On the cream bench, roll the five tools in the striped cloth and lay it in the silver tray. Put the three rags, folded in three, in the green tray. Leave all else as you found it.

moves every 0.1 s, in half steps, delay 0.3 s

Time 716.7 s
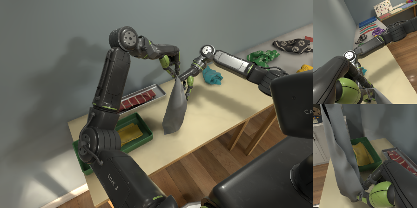C548 R531652395498574433400497499000t515538626i518553626m506545562r490543556l478542551e614621383 L518605380536593497428526436000t514462625i517449626m506455563r490457556l478458551e465611311

R506486500499518502500 L488500492497480497500
R507486498500516500500 L486502491495480496500
R505486497500516500500 L486502491497478495500
R503486499501516503500e528490496 L486500491497478495500e481504479
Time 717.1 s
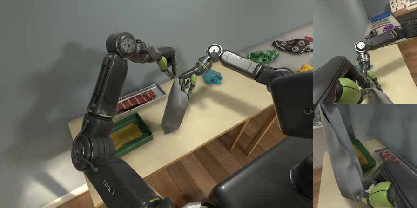C548 R533650396490574434401496510000t515538626i518553626m506545562r490543556l478542551e622622382 L516605380538592500439526425000t514462625i517449626m506455563r490457556l478458551e462613307

R503486497501516503500e528490496 L488500492497480497500e483500482
R503484497500518500500 L485500493497480497500
R501486496500518500500 L485502493497478497500
R501484496504518501500 L484502491497478495500
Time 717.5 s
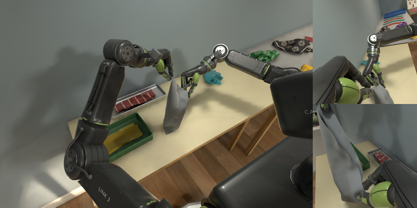C548 R534647396480574436403495524000t515538626i518553626m506545562r490543556l478542551e628621381 L513606378541591505454525415000t514462625i517449626m506455563r490457556l478458551e458615302

R499484496504518501500 L482502490499478496500
R499482496504518501500 L480500490499478497500
R499482496506518502500 L480502490499478497500
R497482497506518502500 L480504490501478498500
